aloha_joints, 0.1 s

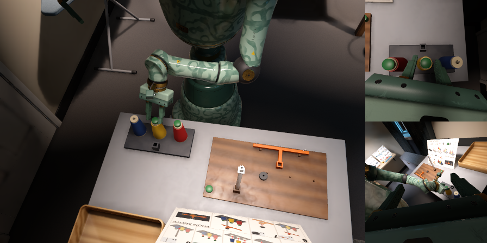R joints 60 46 -37 119 -92 74 -30, 401 -73 516, 7 91 -40, 96 -18 -23, 110. L joints 25 15 -50 103 34 -114 -78, 458 115 143, 52 17 -84, 27 -96 -3, 40. Torso joints 463. Base. Camera 719 589 1020, -31 -38 -87, -64 76 -10
[0.443, 0.268, -0.880, 1.797, 0.599, -1.991, -1.362, 0.36, 1.046, 0.812, -0.646, 2.079, -1.603, 1.290, -0.520, 1.00, 0.463, 0.000, 0.000, 0.000]

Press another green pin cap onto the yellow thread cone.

[0.444, 0.266, -0.881, 1.793, 0.599, -1.990, -1.363, 0.36, 1.045, 0.811, -0.647, 2.078, -1.603, 1.290, -0.521, 1.00, 0.463, 0.000, 0.000, 0.000]
